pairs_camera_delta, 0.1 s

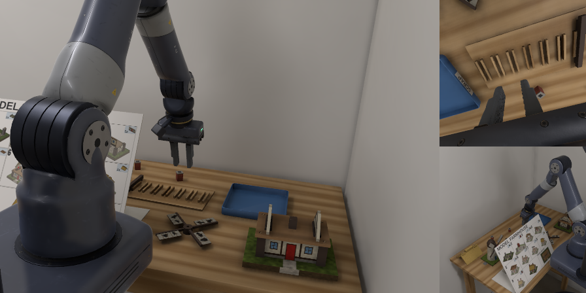R -99 41 1055, 1 85 52, -97 -13 23, 28. Base. Camera 1305, 6 -95 -32

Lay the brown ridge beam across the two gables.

position x=-47 y=+3 z=+19 rotation rx=+1.7 ry=+0.1 rz=+0.1 | base forward=+0 left=+0 turn_left=+0.0
